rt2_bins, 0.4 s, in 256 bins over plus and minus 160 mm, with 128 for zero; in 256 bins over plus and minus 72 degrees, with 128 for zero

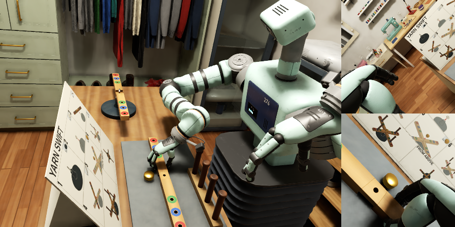R 442 33 24, 0 0 -100, 100 1 0, 28, tips 13 19 104, 18 59 105, 3 60 105. L 381 432 371, 0 0 -100, -100 0 0, 81, tips 13 10 103, 18 -89 104, 3 -90 105. Base. Camera 647 684 626, -27 -83 -50, -96 24 13

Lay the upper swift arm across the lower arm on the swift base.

0 128 103 128 128 128 128 213 128 128 128 128 128 128 128 128 128 128 128 128 128 128 128 0 128 128 128 128 128 128 128 128 128 128 128 128
